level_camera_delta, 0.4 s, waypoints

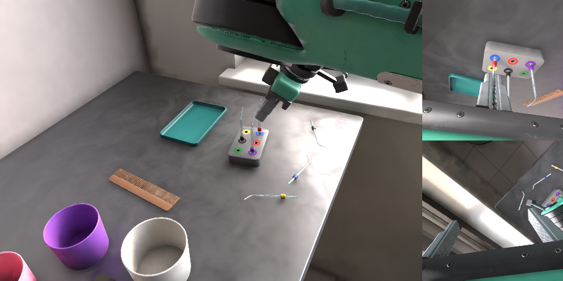R 363 98 528, 0 100 0, -94 0 -35, 110. L 74 399 586, -48 86 17, -34 0 -94, 3. Camera 479, -6 62 78, 100 10 0

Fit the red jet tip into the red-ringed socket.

R500500500500500500500 L496479490500500500497
